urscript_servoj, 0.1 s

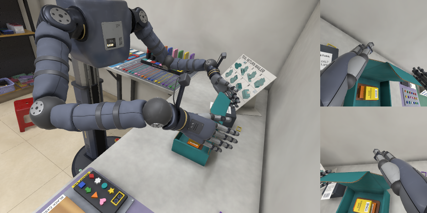R joints 46 37 -36 84 83 -51 41, 649 -125 1079, -6 86 -51, 100 2 -9, 28, tips 55 104 74, 27 143 97, 4 150 106, -18 145 98, -40 122 85. L joints 28 32 -16 89 81 -53 56, 628 160 1054, 7 -98 -19, -92 -13 36, 29, tips 55 -104 74, 27 -143 97, 5 -154 102, -17 -145 97, -40 -123 85. Torso joints 777. Base. Camera 709 -592 1414, -38 74 -56, 85 52 12
servoj([0.8008, 0.6435, -0.6249, 1.4649, 1.4565, -0.8859, 0.7076]) # right
rq_move(181) # right
set_thumb([0.055, 0.104, 0.074]) # right
set_index([0.027, 0.143, 0.097]) # right
set_middle([0.004, 0.150, 0.106]) # right
set_ring([-0.018, 0.145, 0.098]) # right
set_little([-0.040, 0.122, 0.085]) # right
servoj([0.4825, 0.5652, -0.2770, 1.5521, 1.4095, -0.9182, 0.9822]) # left
rq_move(177) # left
set_thumb([0.055, -0.104, 0.074]) # left
set_index([0.027, -0.143, 0.097]) # left
set_middle([0.005, -0.154, 0.102]) # left
set_ring([-0.017, -0.145, 0.097]) # left
set_little([-0.040, -0.123, 0.085]) # left
set_torso([0.777])
set_base([0.000, 0.000, 0.0000])

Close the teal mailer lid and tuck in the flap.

servoj([0.7938, 0.6151, -0.5938, 1.3915, 1.5393, -0.9050, 0.7317]) # right
set_middle([0.004, 0.153, 0.102]) # right
set_ring([-0.018, 0.144, 0.098]) # right
servoj([0.4987, 0.5510, -0.2863, 1.5316, 1.4030, -0.9161, 0.9775]) # left
set_index([0.027, -0.142, 0.098]) # left
set_base([0.000, 0.000, -0.0001])
